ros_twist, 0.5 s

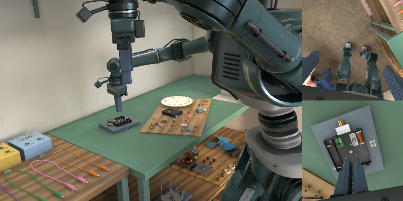R 485 -521 82, -1 1 -100, 54 -84 -1, 4. L 392 141 410, 0 0 -100, 0 -100 0, 110. Base. Camera 352 837 571, -1 -95 -32, -100 3 -5

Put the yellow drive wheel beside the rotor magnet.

right_twist: {linear: {x: 0.039, y: 0.023, z: -0.061}, angular: {x: 0.00, y: -0.01, z: 0.16}}
right_gripper: {position: 0.006}
left_twist: {linear: {x: 0.000, y: 0.000, z: 0.000}, angular: {x: 0.00, y: 0.00, z: 0.00}}
left_gripper: {position: 0.110}
cmd_vel: {linear: {x: 0.000, y: 0.000}, angular: {z: 0.000}}
